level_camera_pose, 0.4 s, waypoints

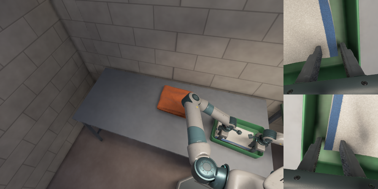R 735 1305 335, -3 100 -5, 44 6 89, 42. L 524 1305 440, -3 100 -5, -45 -6 -89, 42. Base. Camera 1342, -8 81 58, 100 10 0
R684826334497600495544506589042 L631826360497600495455494411042 B500500500

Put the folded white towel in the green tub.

R685787336500600500545500590041 L632786363500600500455500410042
